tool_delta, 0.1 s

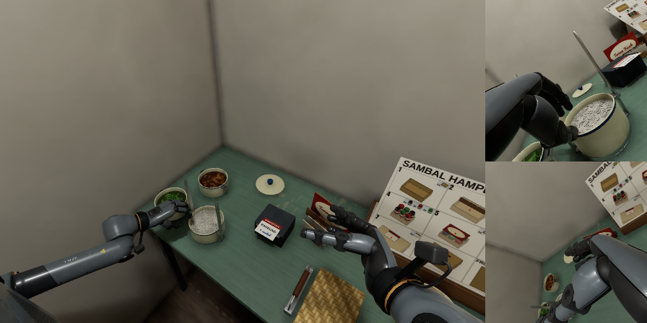R 141 379 264, -74 19 64, 66 41 63, 96, tips 17 -13 122, 29 106 123, 6 107 125, -18 107 121. L -232 712 522, 46 83 31, -63 55 -55, 26, tips 17 -25 123, 25 -68 124, 6 -68 124, -14 -68 121. Base. Camera 1627, -2 65 76, 100 3 0

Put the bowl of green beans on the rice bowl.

R500500500 L463507491501489484499t500500500i500500500m500500500r500500500
